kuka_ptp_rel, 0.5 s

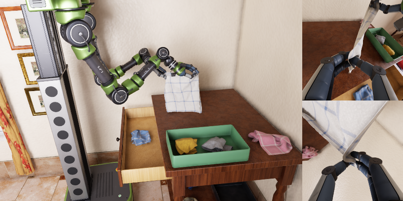R joints -23 19 105 -37 -91 -32, 703 -60 1081, 91 17 -38, 9 81 58, 0, tips 0 -3 145, 12 4 147, -12 1 146. L joints 8 0 116 70 -97 56, 554 102 1016, 66 -49 -57, -51 -85 13, 0, tips 0 3 141, 12 -4 144, -12 -5 143. Torso joints 651. Base. Camera 258 -1309 1542, 12 89 -43, 99 -16 -5

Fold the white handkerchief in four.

R: PTP_REL {A1 1.30, A2 0.73, A3 -0.18, A4 3.58, A5 -1.28, A6 -7.53}
L: PTP_REL {A1 -3.18, A2 -1.37, A3 6.34, A4 -5.42, A5 0.03, A6 10.27}
